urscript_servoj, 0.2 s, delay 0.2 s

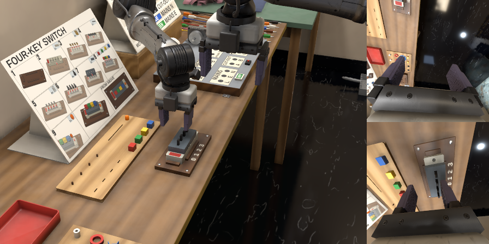R joints -1 37 -40 114 27 -88 45, 300 -223 887, 0 0 -100, -1 100 0, 54. L joints 70 11 -80 94 71 -97 80, 477 -39 1141, 0 0 -100, 0 100 0, 94. Torso joints 552. Base. Camera 1263 150 1528, -80 -29 -53, -35 94 0
servoj([-0.0099, 0.6448, -0.6920, 1.9907, 0.4734, -1.5407, 0.7839]) # right
rq_move(110) # right
servoj([1.2196, 0.1920, -1.4009, 1.6412, 1.2324, -1.6888, 1.4001]) # left
rq_move(0) # left
set_torso([0.552])
set_base([0.000, 0.000, 0.0000])

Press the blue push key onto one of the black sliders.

servoj([-0.1591, 0.8323, -0.6000, 2.0529, 0.5489, -1.3978, 0.7535]) # right
rq_move(185) # right
set_base([0.000, 0.000, 0.0001])
